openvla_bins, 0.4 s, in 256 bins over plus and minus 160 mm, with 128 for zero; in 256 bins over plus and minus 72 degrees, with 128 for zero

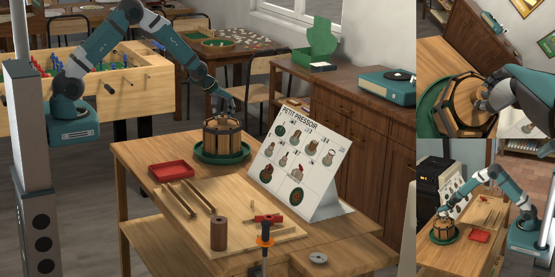R 57 -90 2547, 0 94 35, 89 -16 42, 33, tips 16 23 125, 21 72 125, 5 71 125. Base. Camera 1882, 0 -93 -37

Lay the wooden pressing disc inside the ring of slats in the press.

128 162 141 128 128 128 49 127 128 128 128 128 128 128 128 128 128 128 128
